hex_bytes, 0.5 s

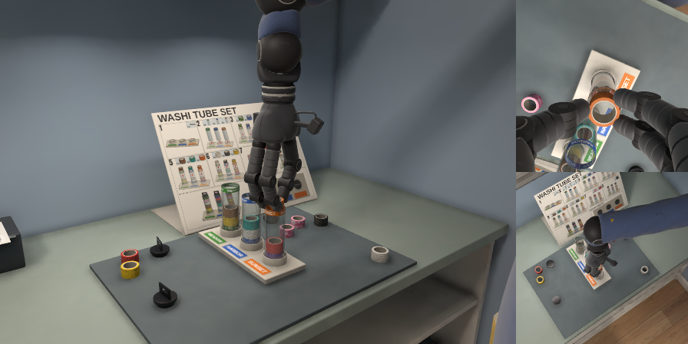R 37 286 780, 0 100 0, -56 0 -83, 23, tips 0 -24 176, 15 21 178, -15 23 178. Base. Camera 442, 0 29 96, 100 -1 0

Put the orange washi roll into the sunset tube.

8017F880B800800800C9680075382180088F8198008AC828800800800
